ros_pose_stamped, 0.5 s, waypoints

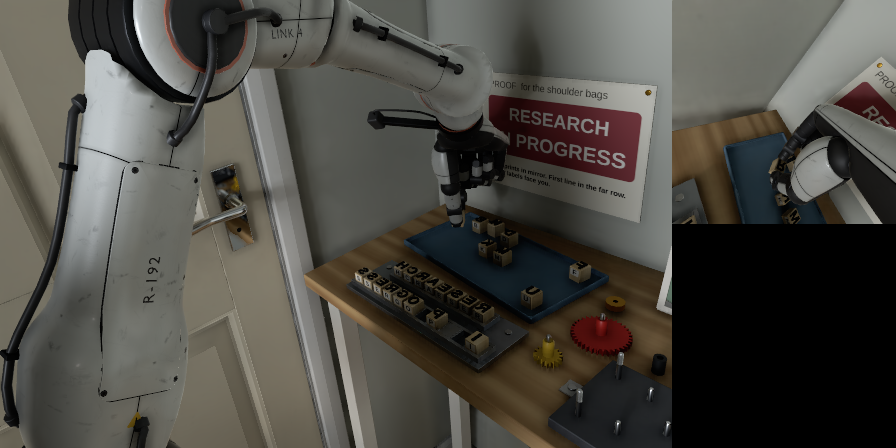R 720 -151 79, 0 1 -100, 100 1 0, 7, tips 22 46 176, 22 86 178, 10 63 90, -14 60 80, -31 60 72. Camera -93 -308 494, 80 39 -45, 36 -92 -15
pose: {position: {x: 0.7197, y: -0.1509, z: 0.0786}, orientation: {x: -0.703, y: -0.711, z: -0.001, w: 0.004}}
gripper: {position: 0.0075}
thumb: {thumb_x: 0.0218, thumb_y: 0.0461, thumb_z: 0.1759}
index: {index_x: 0.0220, index_y: 0.0863, index_z: 0.1776}
middle: {middle_x: 0.0097, middle_y: 0.0635, middle_z: 0.0896}
ring: {ring_x: -0.0141, ring_y: 0.0600, ring_z: 0.0799}
little: {little_x: -0.0311, little_y: 0.0596, little_z: 0.0724}

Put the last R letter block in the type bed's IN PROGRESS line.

pose: {position: {x: 0.6942, y: -0.1488, z: 0.0779}, orientation: {x: -0.834, y: -0.552, z: 0.004, w: 0.001}}
gripper: {position: 0.0000}
thumb: {thumb_x: 0.0227, thumb_y: 0.0569, thumb_z: 0.1731}
index: {index_x: 0.0234, index_y: 0.0758, index_z: 0.1746}
middle: {middle_x: 0.0096, middle_y: 0.0633, middle_z: 0.0896}
ring: {ring_x: -0.0150, ring_y: 0.0614, ring_z: 0.0792}
little: {little_x: -0.0302, little_y: 0.0590, little_z: 0.0730}
